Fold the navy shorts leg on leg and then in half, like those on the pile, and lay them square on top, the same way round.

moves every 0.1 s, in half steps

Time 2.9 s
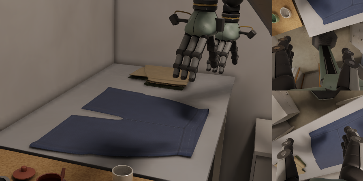C518 R579573556499600500436499423126t500425645i523574647m500574647r477574647e650481575 L543555477500600501564499577126t500576645i523426647m500426647r477426647e531475402

R502498499 L502498499
B502499499
B509496498
B518492496
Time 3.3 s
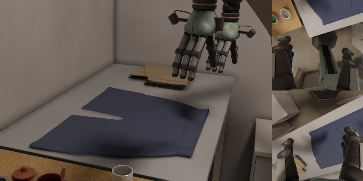C518 R579572557499600500436500423126t500425645i523574647m500574647r477574647e649481576 L542555479500600502565499576126t500576645i523426647m500426647r477426647e530475404

B527488494
B534485492
B542482490
B548479489
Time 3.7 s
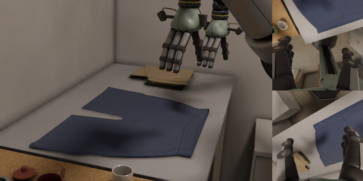C518 R573573575499600500434500425126t500425645i523574647m500574647r477574647e645481590 L535555498501600501567499574126t500576645i523426647m500426647r477426647e522475421

B552477488
B554476487
B556475486
B557475486
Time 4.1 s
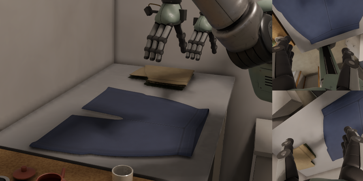C518 R567573602499600500431499428126t500425645i523574647m500574647r477574647e640481613 L525555526501600501570499572126t500576645i523426647m500426647r477426647e510475448

R503500500 B555476487
B553477487
L504498496 B550478488
B544480490
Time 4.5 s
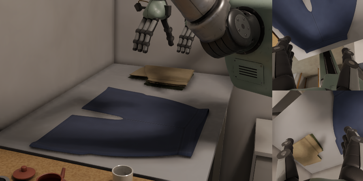C518 R562573627499600500428499431126t500425645i523574647m500574647r477574647e635481636 L517555553501600501572499569126t500576645i523426647m500426647r477426647e499475477

B537483491
B531487492
B524490494
B515494497
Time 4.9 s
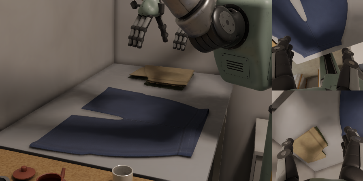C518 R560573641499600500427499432126t500425645i523574647m500574647r477574647e633481650 L514555568501600501574499568126t500576645i523426647m500426647r477426647e493475494

hold
hold
hold
R502502486500498500500t500503500i500497500m500497500r500497500 L495504512500498500500t500496500i500504500m500504500r500504500 B501500500
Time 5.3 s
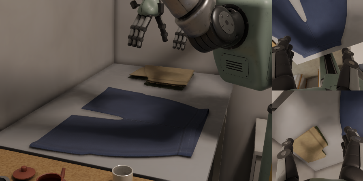C518 R560572640499600500427499432126t500425645i523574647m500574647r477574647e632481652 L514555568501600501574499568126t500576645i523426647m500426647r477426647e492475495

R501508479500496500500t500507500i500493500m500493500r500493500 L486514530500496500500t500493500i500507500m500507500r500507500
R500512473500494500500t500509500i500491500m500491500r500491500 L482518540500494500500t500490500i500509500m500509500r500509500
R503510467500492500500t500510500i500490500m500490500r500490500 L483518539500492500500t500490500i500510500m500510500r500510500
R507508460500492500500t500509499i500490499m500490499r500490499 L484518537500492500500t500491500i500510500m500510500r500510500
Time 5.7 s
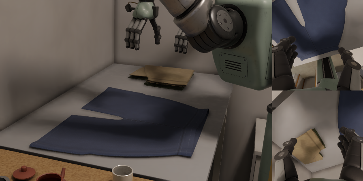C518 R560575635499600500430500428108t500436646i523562647m500562647r477562647e631482652 L509559577501600500570499571108t500564645i523438647m500438647r477438647e490475503

R505510456500492500500t500508499i500490499m500490499r500490499 L485520540501492501500t500492500i500510500m500510500r500510500
R505514453500490500500t500506500i500490500m500490500r500490500 L479524546501490501500t500494500i500511500m500511500r500511500
R505518453500490500500t500506500i500490500m500490500r500490500 L475528550500490500500t500494500i500511500m500511500r500511500e499506554
R505520453500490500500t500507500i500489500m500489500r500489500 L477532552500490500500t500493500i500511500m500511500r500511500
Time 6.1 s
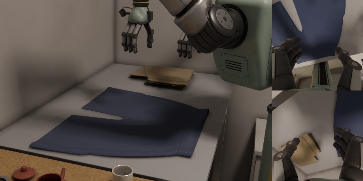C518 R561579625500600500435500424088t500443645i523549647m500549647r477549647e627482652 L504565588501600500565499576088t500557646i523451647m500451647r477451647e490477513

R505520453500490500500t500508500i500488500m500488500r500488500 L478534553501490501500t500492499i500511500m500511500r500511500
R505522450500488500500t500509500i500488500m500488500r500488500e474500492 L475536553501488501500t500492499i500511500m500511500r500511500
R507526449499488499500t500510500i500488500m500488500r500488500e470502494 L474536555501488501500t500491500i500512500m500512500r500512500
R507526449500488500500t500510500i500489500m500489500r500489500e466506496 L475538553501488501500t500490500i500511500m500511500r500511500
